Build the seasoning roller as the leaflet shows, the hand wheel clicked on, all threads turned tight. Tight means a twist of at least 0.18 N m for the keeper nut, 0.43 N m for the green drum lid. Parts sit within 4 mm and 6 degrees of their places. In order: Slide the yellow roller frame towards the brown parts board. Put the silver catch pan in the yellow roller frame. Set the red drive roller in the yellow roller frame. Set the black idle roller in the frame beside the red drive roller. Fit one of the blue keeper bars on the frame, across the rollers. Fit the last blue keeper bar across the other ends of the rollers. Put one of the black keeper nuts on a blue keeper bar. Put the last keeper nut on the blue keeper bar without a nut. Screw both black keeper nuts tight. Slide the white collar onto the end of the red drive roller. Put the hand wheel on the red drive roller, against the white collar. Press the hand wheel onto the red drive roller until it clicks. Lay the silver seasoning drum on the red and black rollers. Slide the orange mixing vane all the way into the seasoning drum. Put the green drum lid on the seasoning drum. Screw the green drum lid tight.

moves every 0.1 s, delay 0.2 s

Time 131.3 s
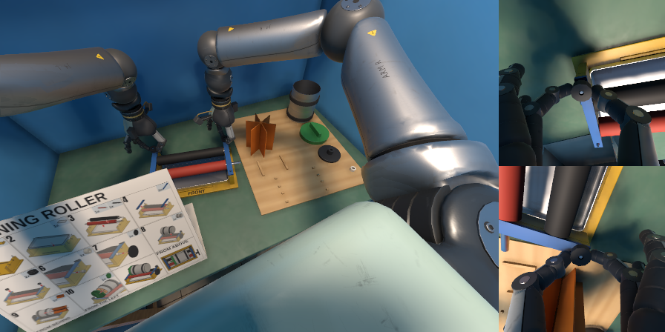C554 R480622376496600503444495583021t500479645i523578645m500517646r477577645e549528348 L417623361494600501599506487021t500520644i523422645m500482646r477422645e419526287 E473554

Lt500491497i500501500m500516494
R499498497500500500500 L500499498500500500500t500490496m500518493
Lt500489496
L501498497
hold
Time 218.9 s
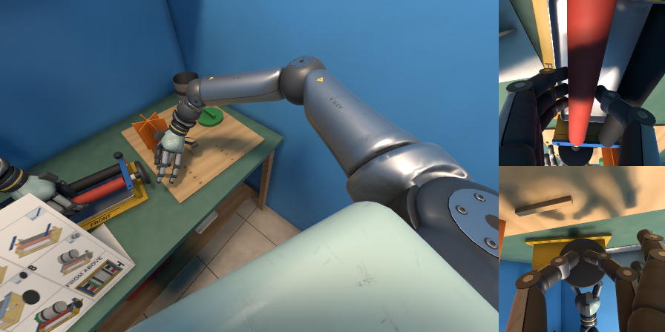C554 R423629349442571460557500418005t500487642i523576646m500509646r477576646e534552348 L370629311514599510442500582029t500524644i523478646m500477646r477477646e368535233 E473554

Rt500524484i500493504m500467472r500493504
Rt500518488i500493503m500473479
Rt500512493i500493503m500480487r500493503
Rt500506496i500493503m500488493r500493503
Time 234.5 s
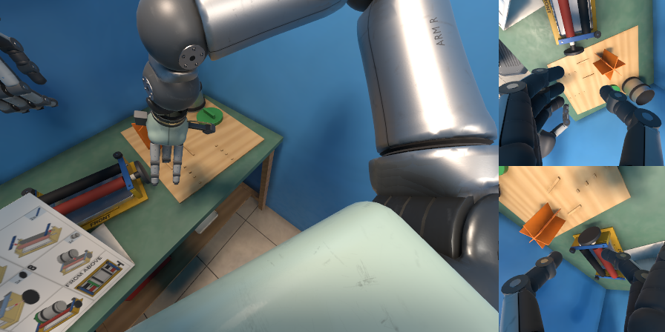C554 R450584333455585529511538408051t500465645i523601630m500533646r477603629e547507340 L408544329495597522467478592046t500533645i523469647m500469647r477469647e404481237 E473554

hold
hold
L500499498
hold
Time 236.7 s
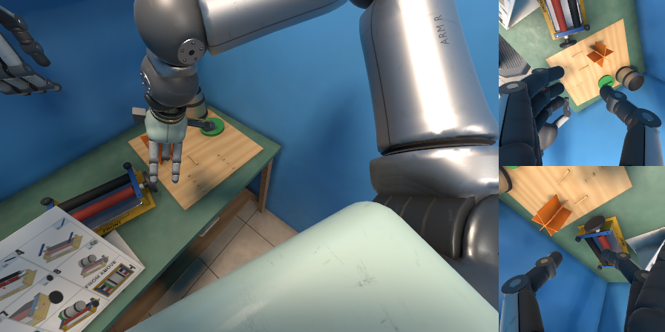C554 R450582333455585529512537408051t500465645i523601630m500533646r477603629e548507339 L413538331493597524472475593046t500533645i523469647m500469647r477469647e409479238 E473554

R501483499e499483502 L501484499e497482502
R501491499e499490502 L501492499e497488502
Le498497502
hold
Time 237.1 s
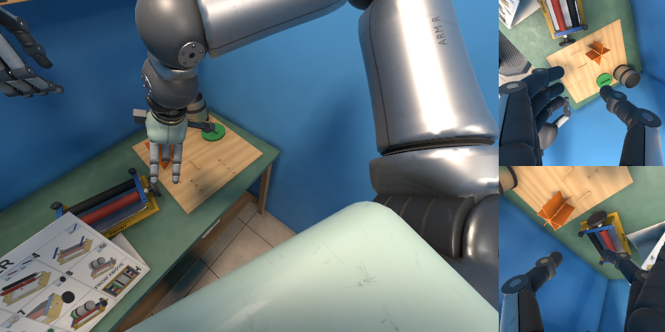C554 R450584333455585529511538408051t500465645i523601630m500533646r477603629e548508340 L413540331493597524472475593046t500533645i523469647m500469647r477469647e408479238 E473554

hold
hold
hold
B500501505
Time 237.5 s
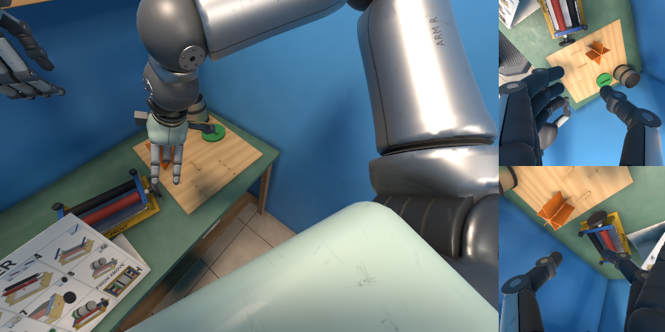C554 R450584333455585529512538408051t500465645i523601630m500533646r477603629e548507340 L413540331493597524472475593046t500533645i523469647m500469647r477469647e408479238 E473554

B502502516
B503503531
B504505545
B505507555
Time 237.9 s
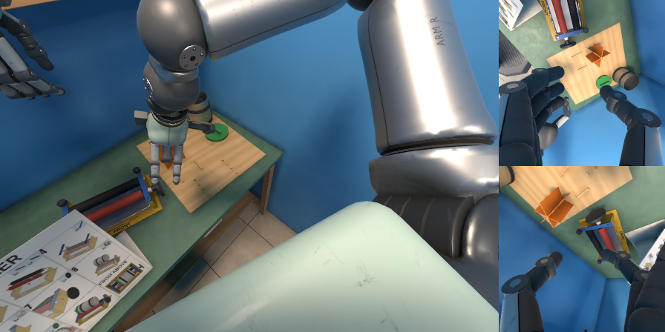C554 R449584333455585529511538408051t500465645i523601630m500533646r477603629e547507340 L413540331492597524472475593046t500533645i523469647m500469647r477469647e407479238 E473554

B507509564
B507509569
B507509572
B506509572
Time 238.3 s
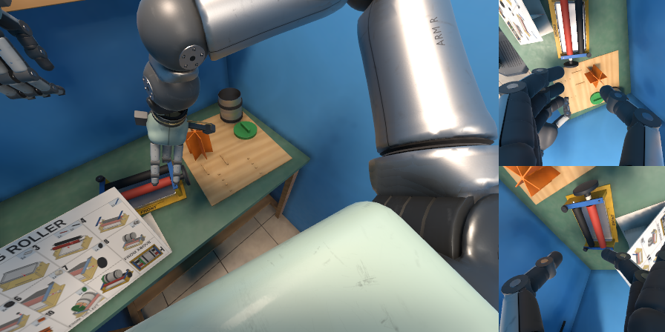C554 R450584333455585529512537408051t500465645i523601630m500533646r477603629e547507340 L413540331492597524472475593046t500533645i523469647m500469647r477469647e407479237 E473554

B506508567
B505507560
B505506549
B504505537
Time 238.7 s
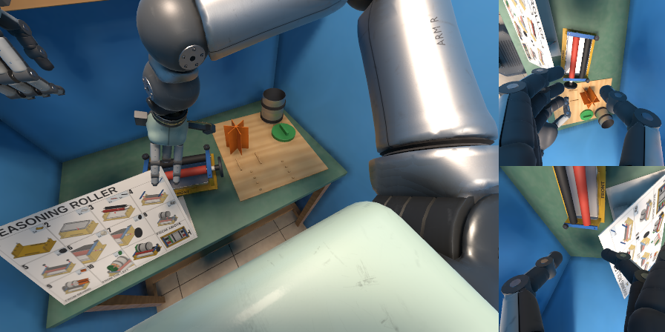C554 R450584333455585529512538408051t500465645i523601630m500533646r477603629e551507339 L413540330493597524472475593046t500533645i523469647m500469647r477469647e409479240 E473554

B502503523
B501501509
L504499499500500501500
hold
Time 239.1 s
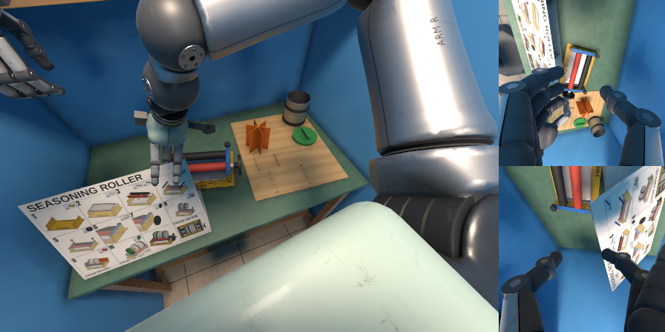C554 R450584333456585529512538408051t500465645i523601630m500533646r477603629e549507340 L413540331493597524472475593046t500533645i523469647m500469647r477469647e409479238 E473554

hold
hold
L499499499
hold
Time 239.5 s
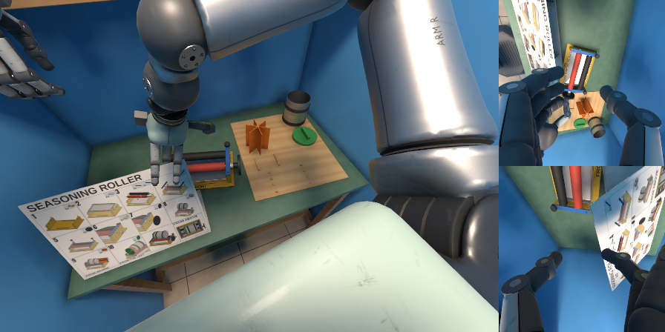C554 R450584333455585529512538408051t500465645i523601630m500533646r477603629e547507340 L413540331492597524472475593046t500533645i523469647m500469647r477469647e407479237 E473554

hold
hold
hold
Rt500488502m500512502
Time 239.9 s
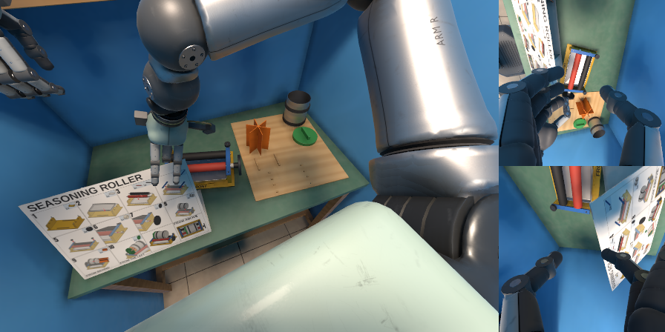C554 R450584333455585529512538408051t500465645i523601630m500533646r477603629e548507340 L413540331492597524472475593046t500533645i523469647m500469647r477469647e408479238 E473554

Rt500464498m500534500
Rt500444487i500501498m500554490
Rt500444480m500551485
Ri500502497m500536483
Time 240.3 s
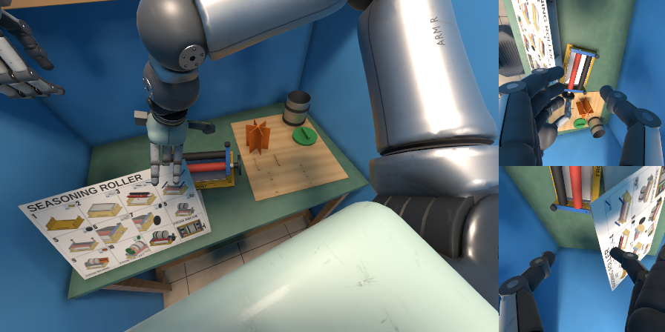C554 R450584333455585529512538408090t500447647i523601631m500554648r477603629e547507340 L413540331492597524472475593046t500533645i523469647m500469647r477469647e408479238 E473554

Rt500478486i500504495m500521487
Rt500490492
Rt500494495
Rm500501499
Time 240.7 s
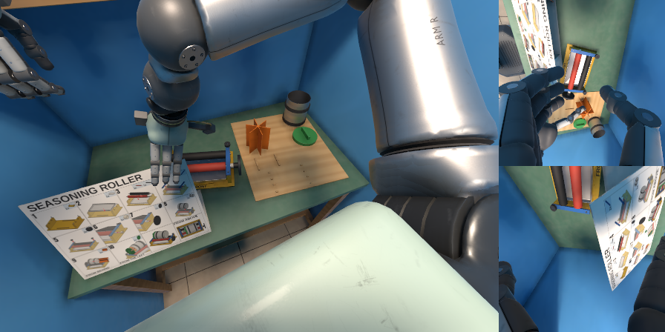C554 R450584333455585529512538408126t500401629i523599632m500600631r477603629e547507340 L413540331492597524472475593046t500533645i523469647m500469647r477469647e408479238 E473554

Rt500498497
R503498501t500504502i500501498m500498501r500497501
R512494507t500507506i500496501m500494504r500493504
R523491516501500500500t500510508i500493502m500490505r500490505
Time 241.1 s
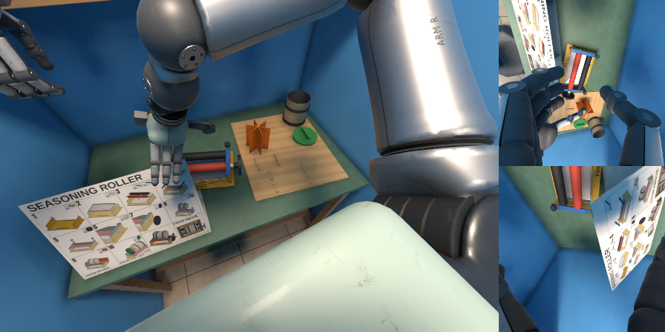C554 R450584333455585529512538408126t500397625i523599632m500602629r477603629e547507340 L413540331492597524472475593046t500533645i523469647m500469647r477469647e408479238 E473554

R535493525502499499500t500510509i500491503m500489507r500489506
R545497532504498498500t500504504i500494503m500495503r500495503
R549501535505498497500t500504503i500498501m500495503r500496503e551511499
R548504535507498496500t500501501m500498501r500500501e548512496
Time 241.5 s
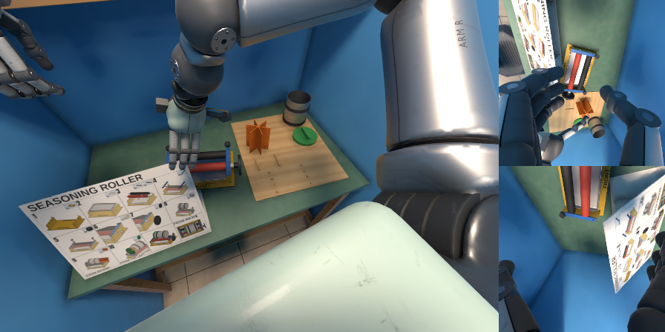C554 R459581340456584530512539409126t500405632i523592635m500593634r477592635e559508341 L413540331492597524472475593046t500533645i523469647m500469647r477469647e408479238 E473554

R546507534508497496500t500508505i500496502m500495503r500496502e543515494
R545509534509496494500t500501501i500499501m500499501r500498501
R544511534511496493500t500504503i500498502m500499501r500496503
R544515534512496492500t500511506i500494503m500495503r500493504
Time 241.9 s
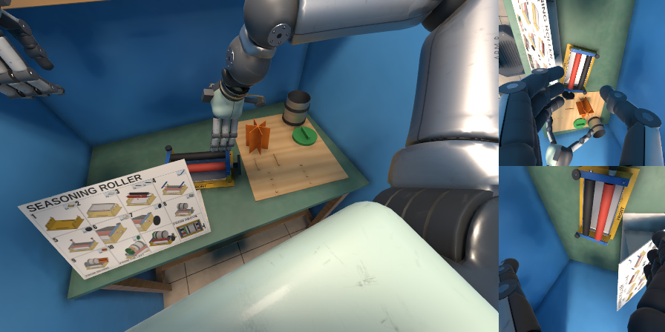C554 R482584358459583537519548414126t500410636i523588637m500588637r477588637e581514339 L413540331492597524472475593046t500533645i523469647m500469647r477469647e407479238 E473554

R543517533513496492500t500499500i500500499m500500501r500501500
R543519534514495491500t500498499i500502499m500501500e528519490
R541521533514495489500t500495497r500504498e524519491
R541522533515495487500m500501499e521521492
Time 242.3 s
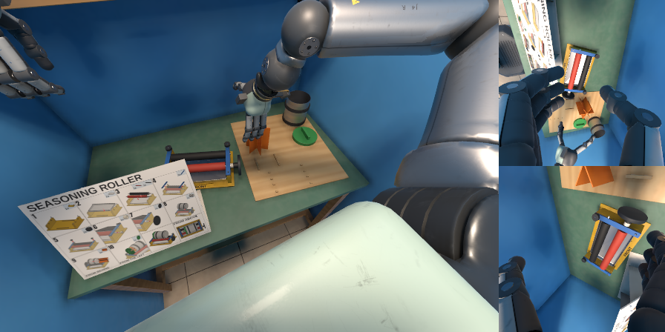C554 R499590372465580548529559424126t500416639i523584640m500586639r477584640e597524336 L413540331492597524472475593046t500533645i523469647m500469647r477469647e407479238 E473554

R540525532516495485500e520522492
R539526532516495485500e517522492
R538528533516495483500e514521493
R536528532516495482500e512521493
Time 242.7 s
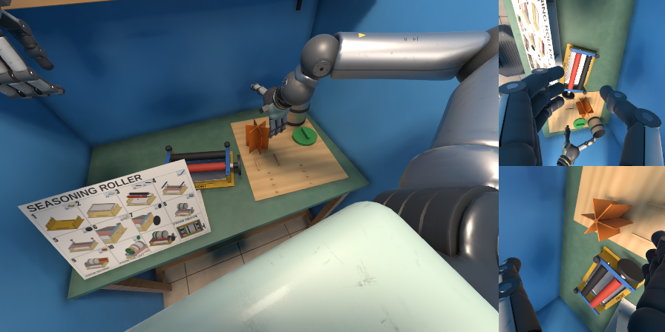C554 R519602390477572565549567444126t500411637i523589638m500588638r477588638e607533332 L413540331492597524472475593046t500533645i523469647m500469647r477469647e407479238 E473554

R535530532517495480500e510523494
R535531533517495478500e509527493
R533530531516496477500e504523497
R530529530515498478500
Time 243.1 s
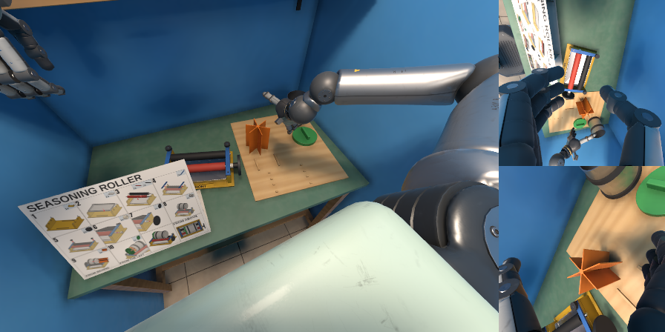C554 R536615405490560580571560464126t500411636i523588638m500588638r477588638e613542329 L413540331492597524472475593046t500533645i523469647m500469647r477469647e407479238 E473554

R528529531515499476500e485513514
R527530532515499473500e473517522
R526531533515500471500e463523528
R523530533514502471500e451524531
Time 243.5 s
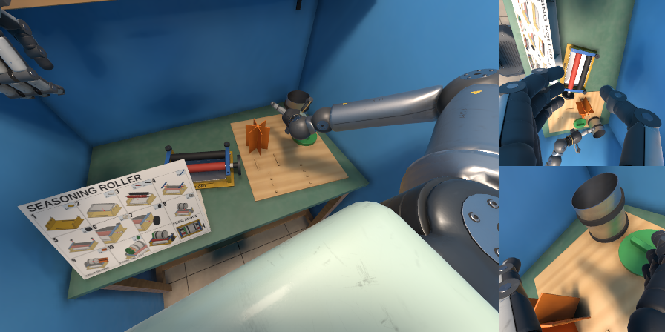C554 R550628420507542591590537476126t500411636i523588638m500588638r477588638e612550330 L413540331492597524472475593046t500533645i523469647m500469647r477469647e407479238 E473554

R516524528511502477500
R508517524507501485500
R503510515504501492500
hold
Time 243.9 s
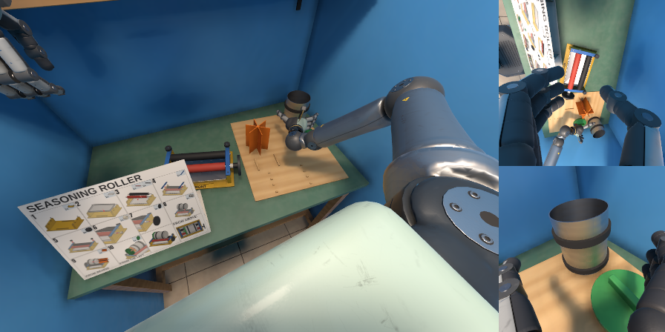C554 R561640433522520596597504477126t500411636i523588638m500588638r477588638e595559341 L413540331492597524472475593046t500533645i523469647m500469647r477469647e407479237 E473554

hold
hold
hold
hold
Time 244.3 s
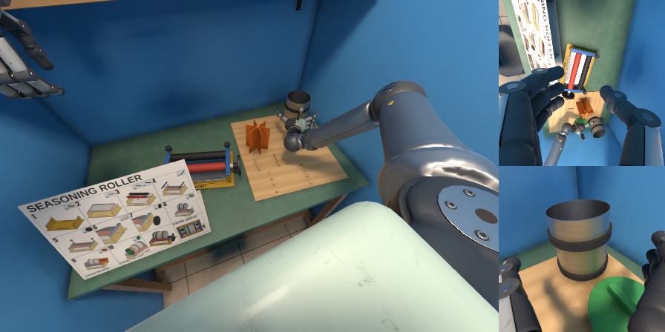C554 R561642436523516596597500476126t500411636i523588638m500588638r477588638e589562343 L413540330492597524472475593046t500533645i523469647m500469647r477469647e407479237 E473554

R499499499
R497499499
hold
hold
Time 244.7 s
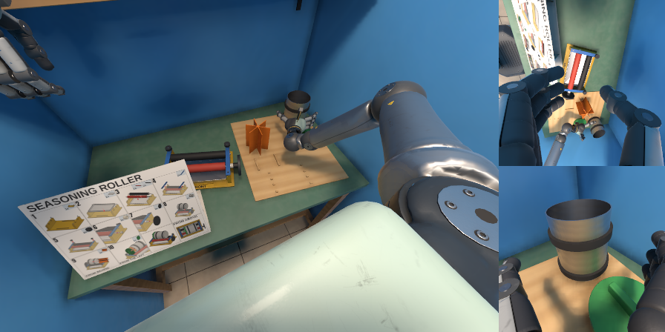C554 R561642436523517596597500476126t500411636i523588638m500588638r477588638e589563343 L413540331492597524472475593046t500533645i523469647m500469647r477469647e407479237 E473554

hold
R503505511
R506513525
R507516530
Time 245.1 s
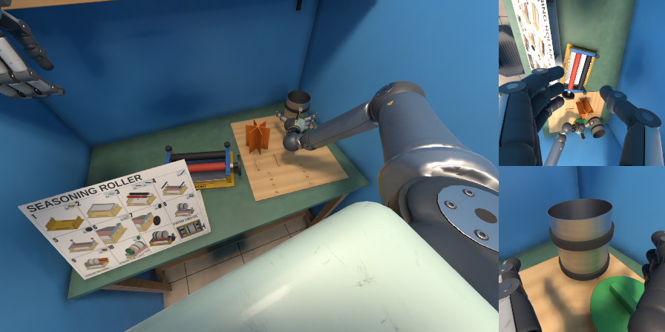C554 R560642437523517596597500476126t500411636i523588638m500588638r477588638e589563343 L413540331492597524472475593046t500533645i523469647m500469647r477469647e407479237 E473554

R507516530
R506514526
R505512521
R504510519
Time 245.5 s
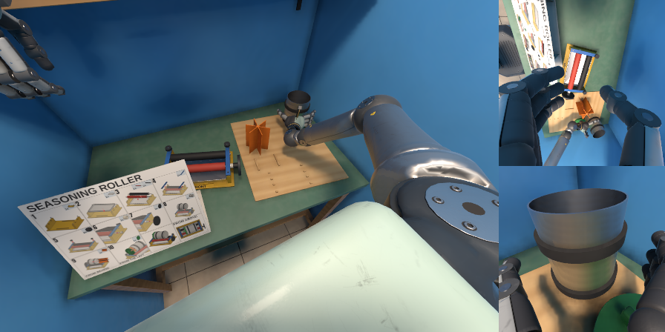C554 R564650450523516596597500476126t500411636i523588638m500588638r477588638e583571343 L413540331492597524472475593046t500533645i523469647m500469647r477469647e407479237 E473554

R504509517
R502505510
hold
hold
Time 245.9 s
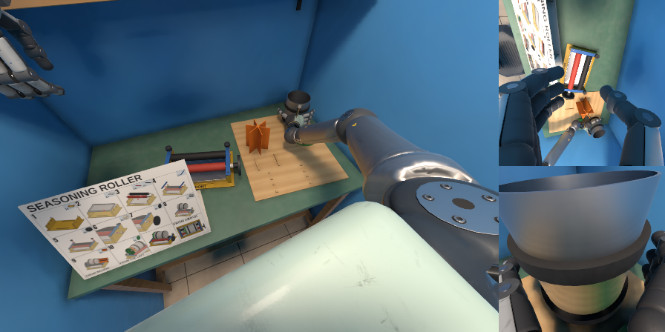C554 R566655459523516596597500476126t500411636i523588638m500588638r477588638e575581343 L413540330492597524472475593046t500533645i523469647m500469647r477469647e407479237 E473554

hold
hold
hold
hold
R500497498
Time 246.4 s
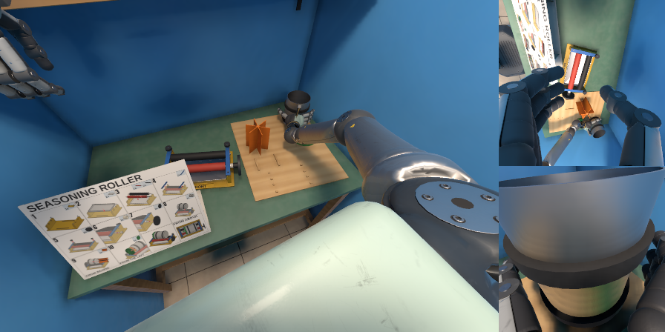C554 R566655459523517596597500476126t500411636i523588638m500588638r477588638e574581343 L413540331492597524472475593046t500533645i523469647m500469647r477469647e407479237 E473554

hold
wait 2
Rt500504502i500495503m500496502r500495503
Rt500505504i500494504m500495504r500493504
Ri500494504
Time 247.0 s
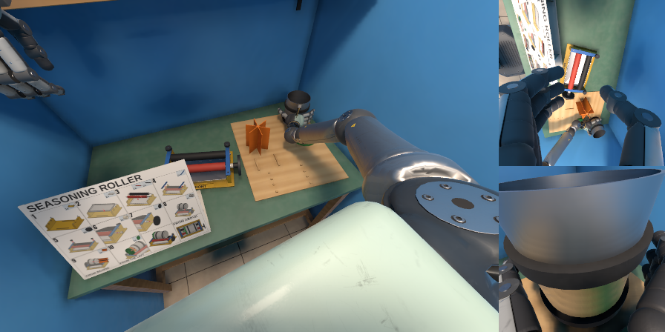C554 R566655459523517596597500476126t500411636i523588638m500588638r477588638e574581343 L413540331492597524472475593046t500533645i523469647m500469647r477469647e407479237 E473554

Rt500504503i500495503m500496503r500495503
Rt500507504i500495504m500494504r500496503
Rt500508504i500495503m500493504r500496502
Ri500494503m500493503r500495502
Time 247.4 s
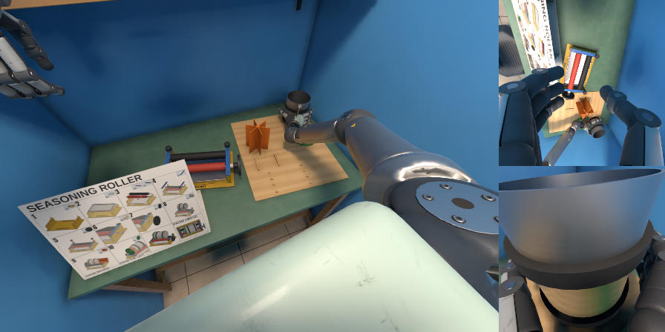C554 R566655459523517596597500476126t500416640i523582642m500583642r477581642e574581343 L413540331492597524472475593046t500533645i523469647m500469647r477469647e407479237 E473554

Ri500492503m500493503r500495503
Rm500495502r500497502
Rt500501501r500498502
Rt500502501i500496500m500495500r500495501
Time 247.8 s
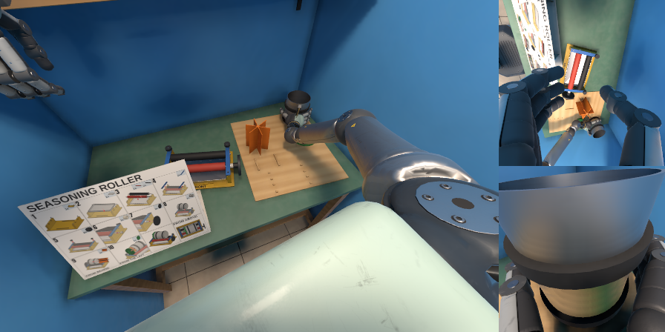C554 R566655459523517596597500476126t500422643i523574646m500575646r477576645e574581343 L413540331492597524472475593046t500533645i523469647m500469647r477469647e407479237 E473554

Rt500504501i500495500m500495500
Rt500505501i500495500m500495500r500495500
Ri500495500m500495500r500496500
Rt500505500i500495500m500495500r500496500
Ri500496500m500495500r500496500
Rt500504500i500501500m500501500r500496500
Rt500501500r500496500
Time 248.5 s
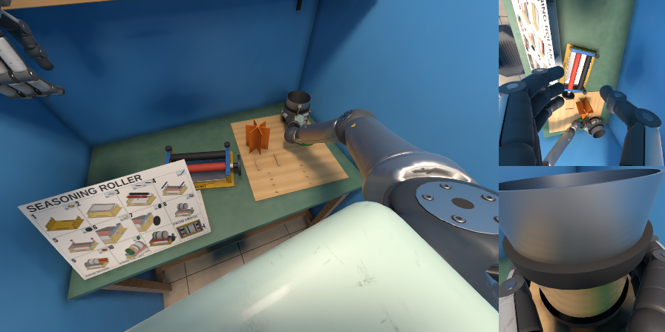C554 R566655459523517596597500476119t500428645i523565647m500565647r477567647e574581343 L413540331492597524472475593046t500533645i523469647m500469647r477469647e407479237 E473554

Rt500499500r500496500
Rt500518504i500490502m500489502r500492502
Rt500538504i500479503m500479503r500482503
Rt500553499i500472502m500472502r500474503
Rr500473503
Ri500472501m500471501r500472502
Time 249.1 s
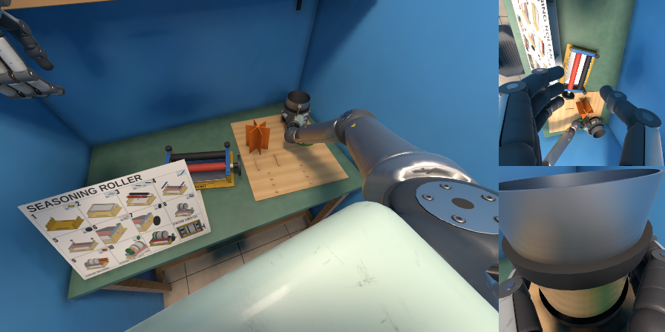C554 R566655459523517596597500476113t500432646i523563647m500563647r477564647e574581343 L413540331492597524472475593046t500533645i523469647m500469647r477469647e407479237 E473554

hold
Ri500471501r500471502
hold
R500490498
R499476498
R499458498500500500500
R497445496499499499500
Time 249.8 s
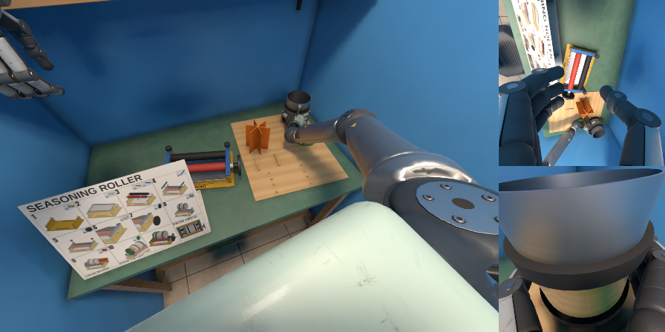C554 R566654459523517596597500477112t500434646i523564647m500564647r477564647e575580343 L413540330492597524472475593046t500533645i523469647m500469647r477469647e407479237 E473554

R492442492493498492500
R484449486483495481500
R475456481477492474500
R469460478475489473500
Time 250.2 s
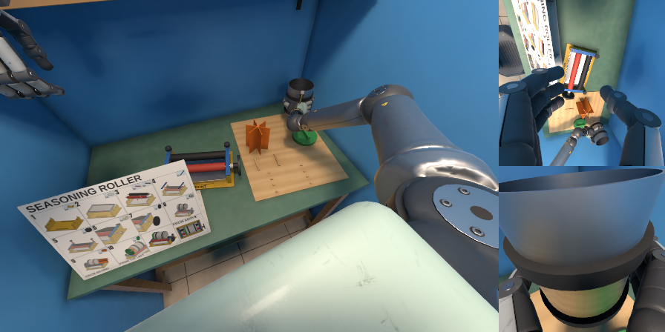C554 R565635457523521595597494478112t500434646i523564647m500564647r477564647e587563343 L413540330492597524472475593046t500533645i523469647m500469647r477469647e407479237 E473554

R464461475475487474500
R462462471475485475500
R459464468475484476500
R456465466476483477500
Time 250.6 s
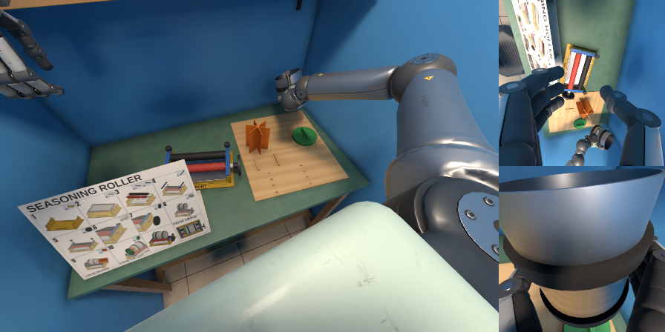C554 R552619448522545587588453503112t500434646i523563647m500563647r477564647e592547342 L413540330492597524472475593046t500533645i523469647m500469647r477469647e407479237 E473554

R454469465478482480500
R453474464479482482500e458467507
R452477463480483484500e451458503
R452479462482483486500e450456498
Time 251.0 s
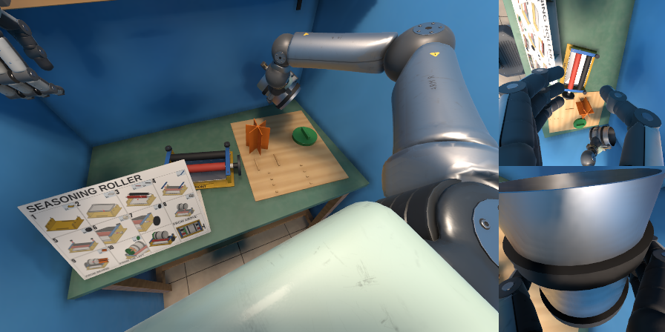C554 R534606434519566573563435543112t500434646i523563647m500563647r477563647e582536345 L413540330492597524472475593046t500533645i523469647m500469647r477469647e407479237 E473554

R452482462484483488500e451460494
R451487462485484490500e447460489
R450491461486485492500e442459483
R452494461488487493500e443465479
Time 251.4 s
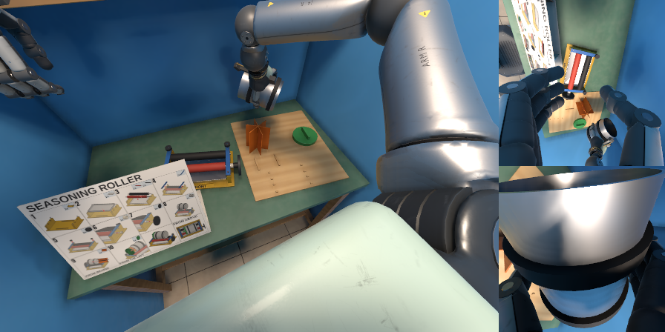C554 R514599419517579558534440572112t500434646i523563647m500563647r477563647e563518345 L413540330492597524472475593046t500533645i523469647m500469647r477469647e408479237 E473554

R452498462490488494500e447477480
R453502463491489496500e452488483
R453507463492490497500e456498487
R454511464493491497500e459506490
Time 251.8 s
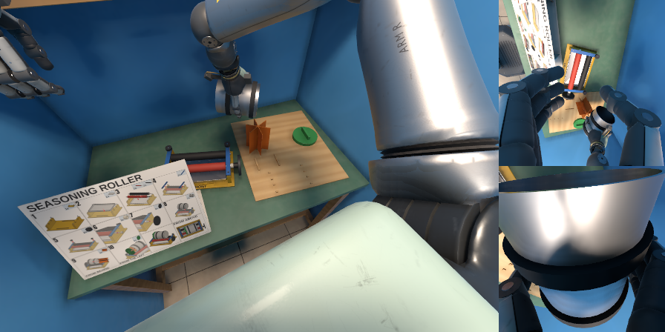C554 R495598404516587547513451586112t500434646i523563647m500563647r477563647e541503336 L413540330492597524472475593046t500533645i523469647m500469647r477469647e408479237 E473554

R455516464494493498500
R455520465496494499500
R457525466497495499500
R462531469498497499500
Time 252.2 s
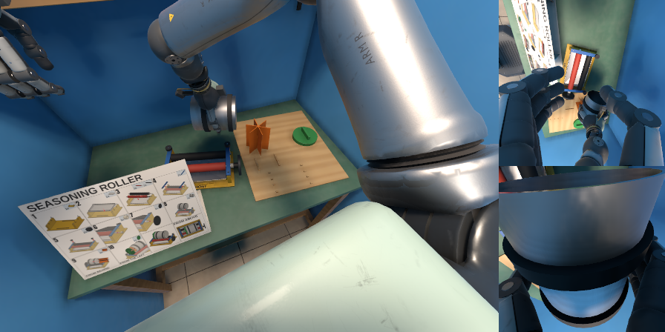C554 R472604387514591539496462592112t500434646i523563647m500563647r477563647e523504331 L413540330492597524472475593046t500533645i523469647m500469647r477469647e408479237 E473554

R470533475
R483530485500499500500
R493520493
R500507497
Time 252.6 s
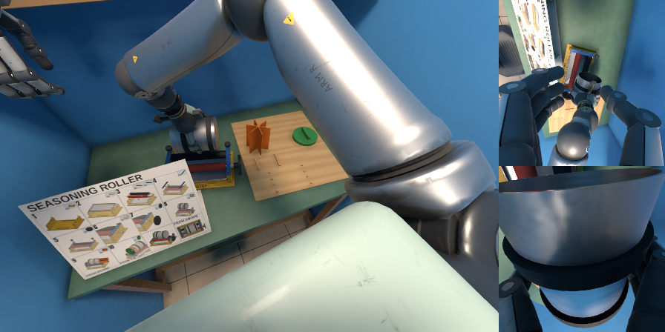C554 R455617373514592536491465593112t500434646i523563647m500563647r477563647e508514328 L413540330492597524472475593046t500533645i523469647m500469647r477469647e408479237 E473554

hold
R502497499
hold
hold
